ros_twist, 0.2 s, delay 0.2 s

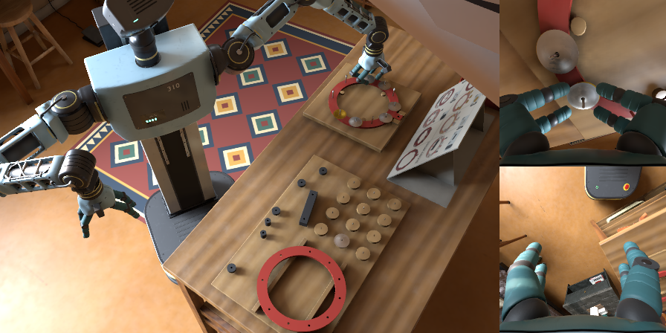R 356 -240 215, 0 0 -100, 0 100 0, 112, tips 19 -66 131, 19 66 131, -19 66 131, -19 -66 131. L 73 724 27, 0 0 -100, 8 -100 0, 30, tips 18 23 109, 19 -23 109, -19 -23 109, -19 23 109. Base. Camera 1077 -71 1248, -56 17 -81, 39 92 -7

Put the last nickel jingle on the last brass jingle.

right_twist: {linear: {x: 0.000, y: 0.000, z: 0.000}, angular: {x: 0.00, y: 0.00, z: 0.00}}
right_gripper: {position: 0.112}
right_thumb: {thumb_x: 0.000, thumb_y: 0.000, thumb_z: 0.000}
right_index: {index_x: 0.000, index_y: 0.000, index_z: 0.000}
right_middle: {middle_x: 0.000, middle_y: 0.000, middle_z: 0.000}
right_ring: {ring_x: 0.000, ring_y: 0.000, ring_z: 0.000}
left_twist: {linear: {x: 0.076, y: -0.060, z: 0.139}, angular: {x: 0.00, y: 0.00, z: 0.00}}
left_gripper: {position: 0.030}
left_thumb: {thumb_x: 0.000, thumb_y: 0.000, thumb_z: 0.000}
left_index: {index_x: 0.000, index_y: 0.000, index_z: 0.000}
left_middle: {middle_x: 0.000, middle_y: 0.000, middle_z: 0.000}
left_ring: {ring_x: 0.000, ring_y: 0.000, ring_z: 0.000}
cmd_vel: {linear: {x: 0.000, y: 0.000}, angular: {z: 0.00}}
